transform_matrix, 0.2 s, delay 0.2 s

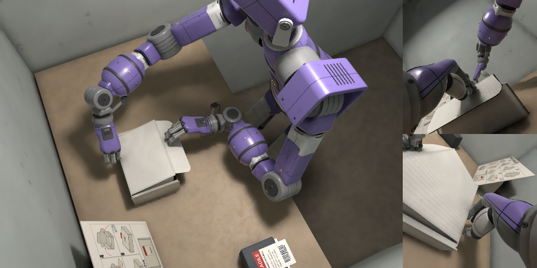R 613 -55 878, 17 -1 -98, 7 100 0, 24, tips 15 27 125, 21 67 125, 4 66 125, -13 67 122. L 417 -23 914, 86 -7 -50, -50 4 -87, 0, tips 12 -48 120, 24 -48 125, 3 -54 126, -12 -51 122. Base. Camera 548 551 2092, -18 -41 -90, -91 41 0
right matrix: -0.982 0.066 0.174 0.613 0.065 0.998 -0.011 -0.055 -0.175 0.001 -0.985 0.878; gripper: 0.024; thumb: 0.015 0.027 0.125; index: 0.021 0.067 0.125; middle: 0.004 0.066 0.125; ring: -0.013 0.067 0.122
left matrix: -0.086 -0.499 0.862 0.417 -0.996 0.044 -0.074 -0.023 -0.001 -0.865 -0.501 0.914; gripper: 0.000; thumb: 0.012 -0.048 0.120; index: 0.024 -0.048 0.125; middle: 0.003 -0.054 0.126; ring: -0.012 -0.051 0.122
base: 0.000 0.000 0.000

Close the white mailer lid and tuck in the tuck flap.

right matrix: -0.982 0.064 0.175 0.613 0.063 0.998 -0.012 -0.055 -0.176 -0.001 -0.984 0.877; thumb: 0.016 0.027 0.125; index: 0.021 0.066 0.125; middle: 0.004 0.065 0.125
left matrix: -0.088 -0.499 0.862 0.424 -0.996 0.043 -0.077 -0.024 0.001 -0.865 -0.501 0.923; thumb: 0.010 -0.045 0.121; index: 0.024 -0.050 0.126; ring: -0.013 -0.050 0.122
